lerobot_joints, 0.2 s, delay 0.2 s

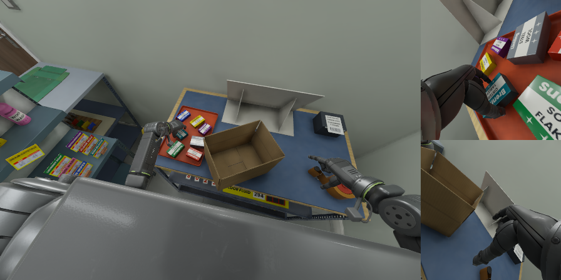R joints -51 46 37 143 63 -46 -9, 331 -302 1095, 23 11 -97, 88 41 26, 61, tips 12 -11 103, 13 89 103, 5 37 62, -8 34 55, -18 33 50. L joints 3 12 5 89 -146 53 131, 512 267 884, 19 11 -98, -83 55 -10, 41, tips 13 -3 105, 13 -76 106, 5 -37 63, -8 -34 56, -17 -33 50. Torso joints 903. Base. Head 12 60. Camera 117 13 1556, 49 10 -87, 20 -98 0
{"right_j1.pos": -51.5, "right_j2.pos": 45.5, "right_j3.pos": 36.8, "right_j4.pos": 142.9, "right_j5.pos": 63.4, "right_j6.pos": -45.9, "right_j7.pos": -8.8, "right_grip.pos": 76, "right_thumb_x.pos": 12.5, "right_thumb_y.pos": -10.9, "right_thumb_z.pos": 102.7, "right_index_x.pos": 12.9, "right_index_y.pos": 89.3, "right_index_z.pos": 103.5, "right_middle_x.pos": 5.3, "right_middle_y.pos": 36.9, "right_middle_z.pos": 62.4, "right_ring_x.pos": -8.0, "right_ring_y.pos": 34.2, "right_ring_z.pos": 55.3, "right_little_x.pos": -18.1, "right_little_y.pos": 32.7, "right_little_z.pos": 50.2, "left_j1.pos": 2.7, "left_j2.pos": 12.4, "left_j3.pos": 5.2, "left_j4.pos": 88.6, "left_j5.pos": -145.8, "left_j6.pos": 53.5, "left_j7.pos": 131.1, "left_grip.pos": 50, "left_thumb_x.pos": 12.9, "left_thumb_y.pos": -2.9, "left_thumb_z.pos": 104.7, "left_index_x.pos": 12.9, "left_index_y.pos": -75.7, "left_index_z.pos": 105.5, "left_middle_x.pos": 5.0, "left_middle_y.pos": -36.6, "left_middle_z.pos": 62.9, "left_ring_x.pos": -8.0, "left_ring_y.pos": -33.8, "left_ring_z.pos": 55.7, "left_little_x.pos": -17.3, "left_little_y.pos": -32.9, "left_little_z.pos": 50.1, "t1.pos": 903.0, "forward.pos": 0.0, "left.pos": 0.0, "turn_left.pos": 0.0, "pan.pos": 11.6, "tilt.pos": 60.0}

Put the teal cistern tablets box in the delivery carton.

{"right_j1.pos": -51.5, "right_j2.pos": 45.5, "right_j3.pos": 36.8, "right_j4.pos": 142.9, "right_j5.pos": 63.4, "right_j6.pos": -45.9, "right_j7.pos": -8.8, "right_grip.pos": 76, "right_thumb_x.pos": 12.6, "right_thumb_y.pos": -11.6, "right_thumb_z.pos": 103.3, "right_index_x.pos": 12.7, "right_index_y.pos": 88.6, "right_index_z.pos": 103.7, "right_middle_x.pos": 5.3, "right_middle_y.pos": 37.0, "right_middle_z.pos": 62.1, "right_ring_x.pos": -8.0, "right_ring_y.pos": 34.2, "right_ring_z.pos": 55.4, "right_little_x.pos": -17.9, "right_little_y.pos": 32.7, "right_little_z.pos": 50.2, "left_j1.pos": 2.7, "left_j2.pos": 12.3, "left_j3.pos": 5.2, "left_j4.pos": 88.1, "left_j5.pos": -145.7, "left_j6.pos": 53.0, "left_j7.pos": 130.8, "left_grip.pos": 39, "left_thumb_x.pos": 12.9, "left_thumb_y.pos": -7.7, "left_thumb_z.pos": 104.7, "left_index_x.pos": 12.9, "left_index_y.pos": -68.0, "left_index_z.pos": 105.5, "left_middle_x.pos": 5.0, "left_middle_y.pos": -36.7, "left_middle_z.pos": 63.1, "left_ring_x.pos": -8.1, "left_ring_y.pos": -33.1, "left_ring_z.pos": 55.2, "left_little_x.pos": -17.9, "left_little_y.pos": -32.9, "left_little_z.pos": 50.1, "t1.pos": 903.0, "forward.pos": 0.0, "left.pos": -0.2, "turn_left.pos": 0.0, "pan.pos": 11.5, "tilt.pos": 60.0}
